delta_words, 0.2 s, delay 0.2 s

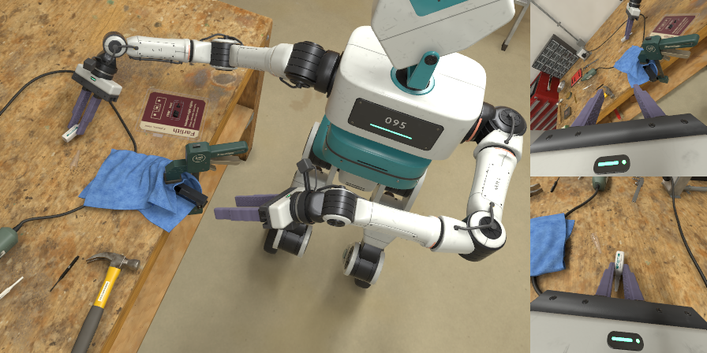R -384 1238 919, -40 71 -59, -83 0 56, 20. L 46 1025 573, -78 57 26, 57 47 68, 70. Camera 1260, 10 84 54, 99 -12 0

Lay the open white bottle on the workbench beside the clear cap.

R left 1 down 6 away 2 tipaway 0 open 24 L right 0
